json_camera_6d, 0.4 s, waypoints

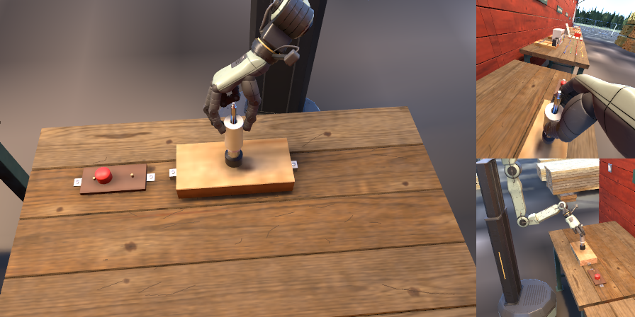R -11 -79 891, 1 86 50, -100 2 -2, 37, tips 20 27 149, 31 82 150, 8 83 150, -14 52 68. Base. Camera 905, 1 -55 -83
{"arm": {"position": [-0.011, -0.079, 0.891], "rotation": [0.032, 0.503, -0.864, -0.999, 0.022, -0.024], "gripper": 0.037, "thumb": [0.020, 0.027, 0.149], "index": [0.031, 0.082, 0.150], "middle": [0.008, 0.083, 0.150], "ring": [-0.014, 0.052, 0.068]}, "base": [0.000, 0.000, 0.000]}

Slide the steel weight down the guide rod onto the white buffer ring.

{"arm": {"position": [-0.011, -0.077, 0.892], "rotation": [0.030, 0.504, -0.863, -1.000, 0.023, -0.021], "gripper": 0.042, "thumb": [0.020, 0.023, 0.148], "index": [0.031, 0.086, 0.150], "middle": [0.008, 0.087, 0.150], "ring": [-0.014, 0.051, 0.068]}, "base": [0.000, 0.000, 0.000]}
